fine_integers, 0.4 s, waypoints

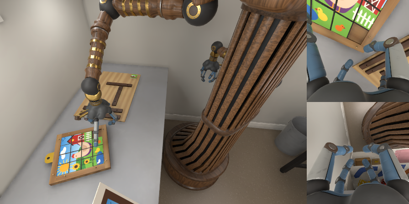R 266 -242 23, 0 0 -100, 1 100 0, 50, tips 0 -35 178, 35 0 179, 0 35 179, -35 0 179. L 246 683 65, 0 0 -100, 56 83 0, 53, tips 0 36 166, 146 0 158, 0 -36 166, -145 0 158. Base. Camera -363 754 785, 59 -41 -70, -56 -83 2
26583,-24162,2277,-112,-31371,1,4967,0,-3463,17845,3459,2,17879,1,3464,17878,-3463,2,17879,24556,68266,6495,9245,30006,70,5256,0,3601,16612,14566,17,15764,-31,-3616,16610,-14544,0,15763,0,0,0

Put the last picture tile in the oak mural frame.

26563,-24158,2289,-112,-31376,-24,4850,0,-3475,17819,3427,2,17894,1,3432,17893,-3431,2,17894,35122,57242,6545,15583,27274,2,5207,0,3610,16611,14527,18,15774,-31,-3648,16626,-14562,0,15744,0,-3,6
